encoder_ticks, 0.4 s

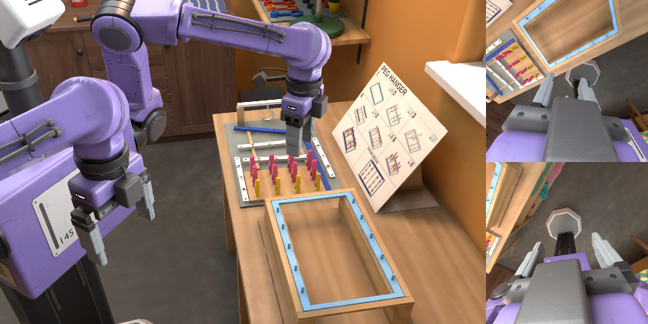R joints 150 36 74 107 100 120 -154, 346 -97 424, 0 0 -100, 0 -100 0, 94. L joints 170 -17 -24 100 48 -93 1, 449 311 371, 0 0 -100, 0 -100 0, 49. Torso joints 697. Base. Camera 752 -411 910, -42 68 -60, 86 51 -2
3759,2457,2887,3265,3189,3418,298,94,3978,1850,1772,3189,2598,989,2061,49,697,0,0,2048

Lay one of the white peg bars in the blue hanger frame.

3759,2456,2887,3265,3189,3419,297,94,3968,1879,1655,3325,2538,1132,1909,30,697,0,0,2048
